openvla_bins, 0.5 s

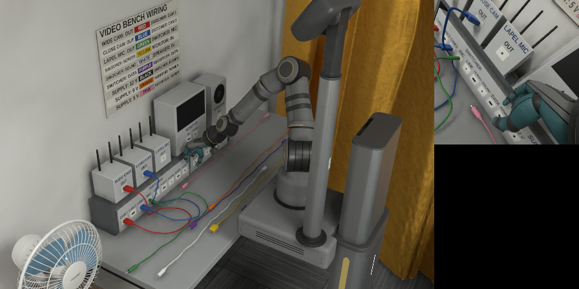R -92 63 1938, -13 82 56, -92 -31 23, 16, tips 13 19 105, 13 58 105, 5 37 63. Base. Camera 1174, 0 -85 -52

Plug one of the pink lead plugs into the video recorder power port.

134 129 140 64 140 163 30 128 128 128 128 125 128 128 128 127 128 128 128
